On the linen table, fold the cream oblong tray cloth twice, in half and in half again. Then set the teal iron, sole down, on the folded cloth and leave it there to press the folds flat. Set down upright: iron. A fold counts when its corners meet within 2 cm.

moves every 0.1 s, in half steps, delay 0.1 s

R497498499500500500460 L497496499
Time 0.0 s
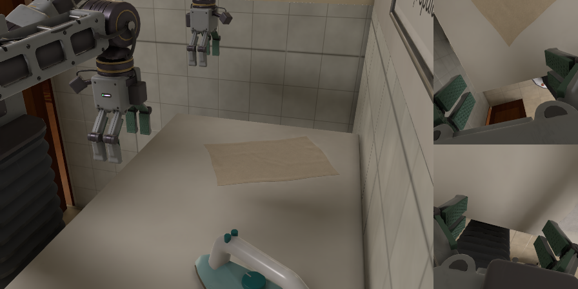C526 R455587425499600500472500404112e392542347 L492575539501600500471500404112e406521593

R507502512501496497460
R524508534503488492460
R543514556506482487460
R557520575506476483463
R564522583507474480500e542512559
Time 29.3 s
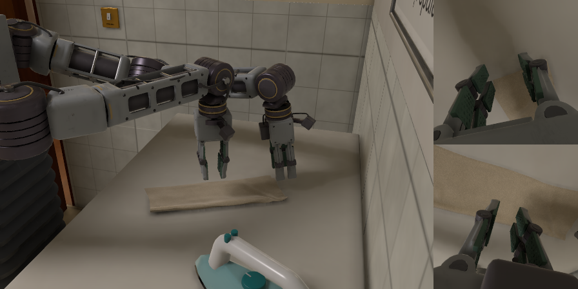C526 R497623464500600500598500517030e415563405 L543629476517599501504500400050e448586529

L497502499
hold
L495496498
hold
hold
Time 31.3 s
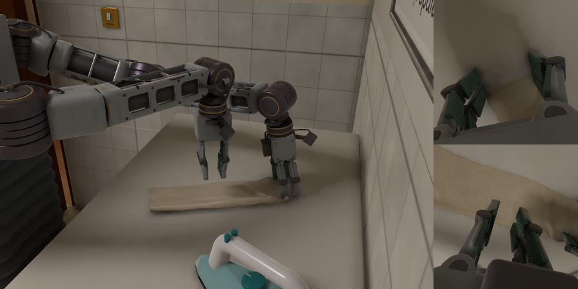C526 R497623465500600500598500517030e415563405 L545637473517598501507499400076e448588525

L497498497
hold
hold
L500490500
L501484502
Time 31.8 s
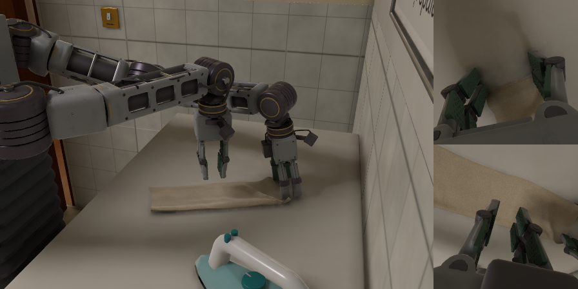C526 R497623465500600500598500517030e415563405 L545637472518598501510499401076e448588524

L500470506
L496456517
L492438535501500502500
L489430554501502504500
L485436566500502506500
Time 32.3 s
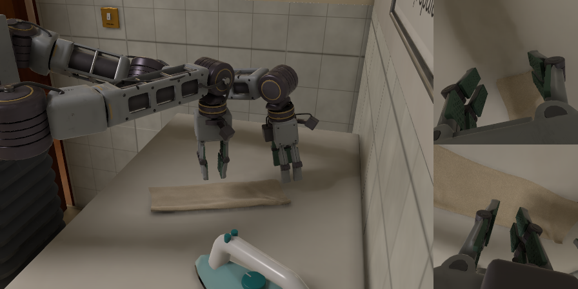C526 R497623465500600500598500517030e415563405 L545626478517599501510500400076e448585527

L481450574499502509500
L480460581499502509500
L477466584499502509500
L475468585500502511500
L477468584500502511500
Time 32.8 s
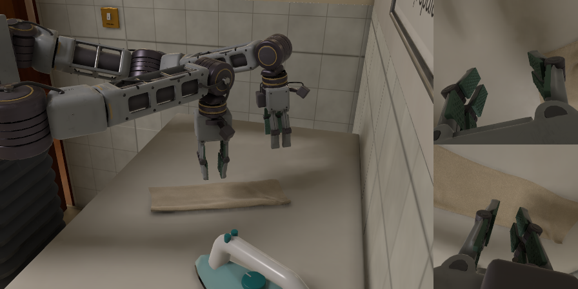C526 R497623465500600500598500517030e415563405 L540615500510599500508499400076e447584543

L477466584500502511500e494480541
L476468582500502511500
L481474563499502509500
L486482542500502506500
L491490521
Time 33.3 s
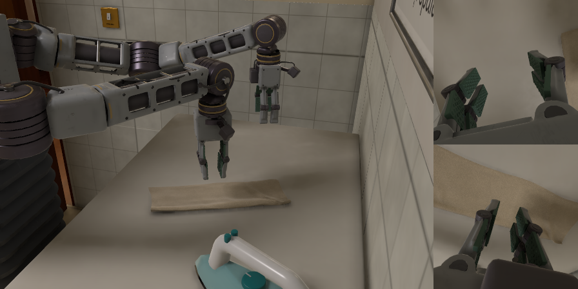C526 R497623465500600500598500517030e415563405 L535608521501600499505499400076e444581555

L495494504
hold
hold
R497500497
R501522487500504500500
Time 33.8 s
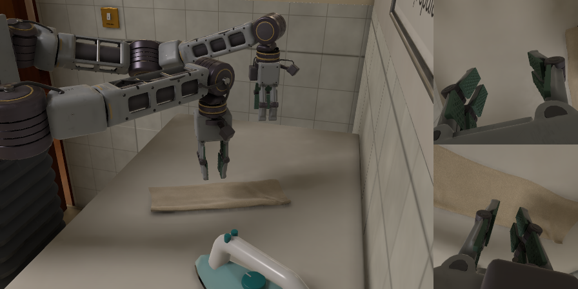C526 R497623465500600500598500517030e415563405 L535607522501600500505500400076e444580557

R505546474500508500500
R507558467500508500500
R507556469500508500500
R502546482
R497534493
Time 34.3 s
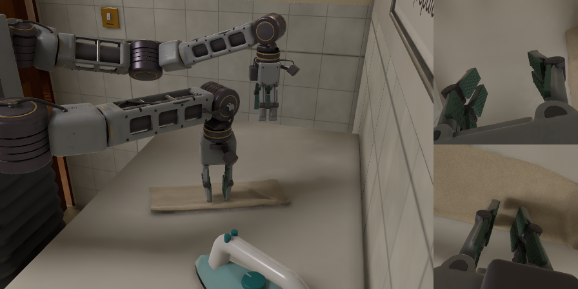C526 R500636458499600500599501511030e414569404 L535607522501600500505500400076e444580557

R495518498
R493510498
R495508498500500500500
R495506498
R495504498
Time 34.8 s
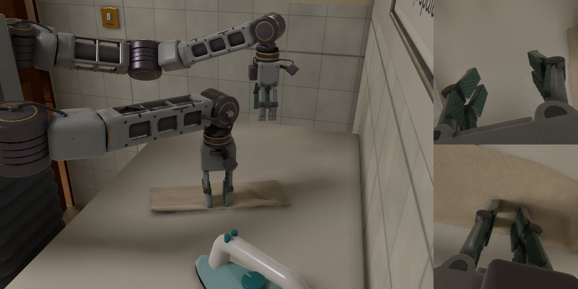C526 R500639458500600500599500511030e414571404 L535607522501600500505500400076e444580557

hold
hold
R495504498500500500490
R495502498500500500490
R495502498500500500490
R495502498500500500490
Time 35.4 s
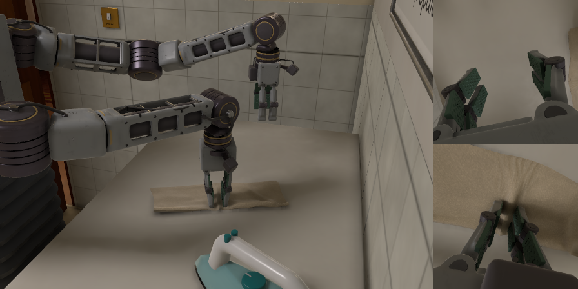C526 R500639458500600500599500511020e414571404 L535607522501600500505500400076e444580557

R495502498500500500491
R495500498500500500495
hold
hold
hold
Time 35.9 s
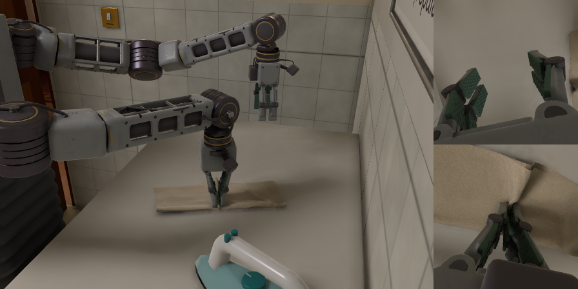C526 R500639458500600500599500511006e414571404 L535607522501600500505500400076e444580557

hold
R495474498
R493450498
R496424500
R495410498
R496402500
